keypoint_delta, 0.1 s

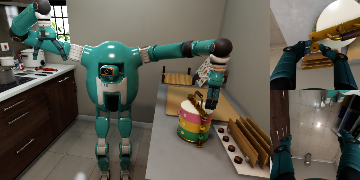R -432 162 855, 0 100 0, 100 0 7, 126, tips 0 -75 146, 12 74 147, -12 74 147. L 326 303 633, 0 100 -1, 35 0 94, 18, tips 0 18 145, 12 -15 146, -12 -18 146. Base. Camera 519, 1 36 93, 100 -3 0

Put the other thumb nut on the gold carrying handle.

R500500500 L495503501495500485505500513t500489496i500508497m500508497 B500500500
